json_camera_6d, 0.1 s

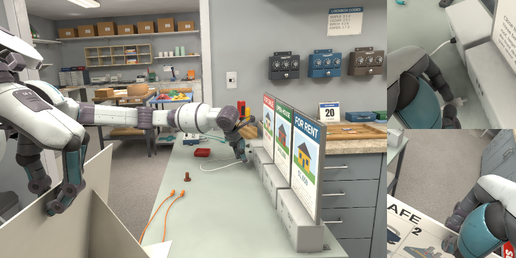R -202 101 399, -8 96 26, 98 12 -16, 0, tips 23 44 152, 31 60 153, 7 62 154. L 237 158 1269, 31 95 -2, -2 -1 -100, 0, tips 24 -43 133, 27 -69 135, 9 -56 77. Base. Camera 517, -5 -97 -25
{"right": {"position": [-0.202, 0.101, 0.399], "rotation": [0.182, -0.247, 0.952, 0.980, 0.122, -0.155], "gripper": 0.000, "thumb": [0.023, 0.044, 0.152], "index": [0.031, 0.060, 0.153], "middle": [0.007, 0.062, 0.154]}, "left": {"position": [0.237, 0.158, 1.269], "rotation": [0.950, -0.310, -0.012, -0.017, -0.013, -1.000], "gripper": 0.000, "thumb": [0.024, -0.043, 0.133], "index": [0.027, -0.069, 0.135], "middle": [0.009, -0.056, 0.077]}, "base": [0.000, 0.000, 0.000]}

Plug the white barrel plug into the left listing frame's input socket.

{"right": {"position": [-0.203, 0.100, 0.399], "rotation": [0.181, -0.248, 0.952, 0.980, 0.122, -0.155], "gripper": 0.000, "thumb": [0.028, 0.075, 0.138], "index": [0.028, 0.040, 0.143], "middle": [0.007, 0.053, 0.148]}, "left": {"position": [0.256, 0.157, 1.269], "rotation": [0.950, -0.311, -0.012, -0.014, -0.005, -1.000], "gripper": 0.000, "thumb": [0.026, -0.056, 0.126], "index": [0.029, -0.057, 0.129], "middle": [0.009, -0.056, 0.078]}, "base": [0.000, 0.000, 0.000]}
